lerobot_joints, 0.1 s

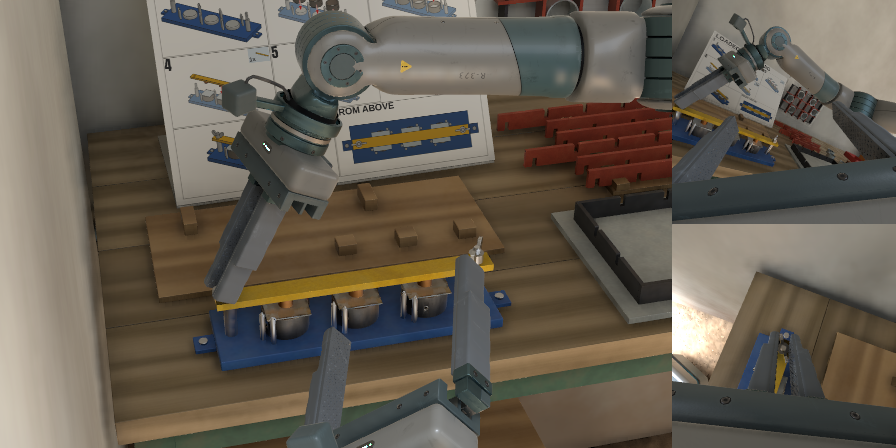R joints 71 -1 -75 64 -106 67 -19, 693 210 77, 10 48 -87, 98 -20 1, 14. L joints -19 3 25 139 -87 60 -17, 436 195 190, 72 -67 14, -58 -49 64, 128. Torso joints 703. Base. Camera -111 658 740, 68 -50 -54, -60 -80 -1
{"right_j1.pos": 71.1, "right_j2.pos": -1.4, "right_j3.pos": -74.7, "right_j4.pos": 64.0, "right_j5.pos": -105.5, "right_j6.pos": 66.7, "right_j7.pos": -18.5, "right_grip.pos": 11, "left_j1.pos": -18.9, "left_j2.pos": 2.5, "left_j3.pos": 25.4, "left_j4.pos": 138.9, "left_j5.pos": -87.4, "left_j6.pos": 60.4, "left_j7.pos": -17.3, "left_grip.pos": 100, "t1.pos": 702.7, "forward.pos": 0.0, "left.pos": 0.0, "turn_left.pos": 0.0}

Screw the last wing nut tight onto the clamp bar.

{"right_j1.pos": 70.4, "right_j2.pos": -0.7, "right_j3.pos": -75.5, "right_j4.pos": 68.9, "right_j5.pos": -112.9, "right_j6.pos": 66.1, "right_j7.pos": -2.5, "right_grip.pos": 6, "left_j1.pos": -19.0, "left_j2.pos": 2.5, "left_j3.pos": 25.4, "left_j4.pos": 138.8, "left_j5.pos": -87.4, "left_j6.pos": 60.5, "left_j7.pos": -17.4, "left_grip.pos": 100, "t1.pos": 703.2, "forward.pos": -0.2, "left.pos": -0.1, "turn_left.pos": 0.0}
